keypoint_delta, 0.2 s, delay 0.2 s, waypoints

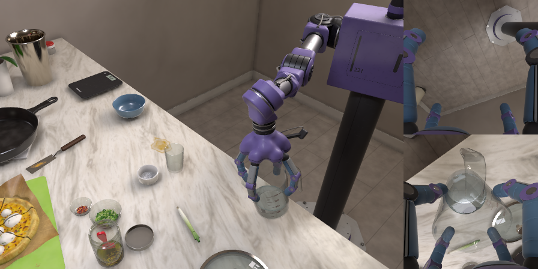R 187 747 711, 13 98 -14, -58 -4 -82, 111, tips 0 -67 178, 65 0 179, 0 63 178, -62 0 178. L 891 581 869, 0 100 0, -87 0 50, 195, tips 0 110 179, 110 0 179, 0 -110 179, -110 0 179. Camera 1895, 0 62 78, 100 0 0

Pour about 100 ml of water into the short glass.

R424502548542479452507508526t500525495i464500490m500465490r535500490 L500500500500500500500499500
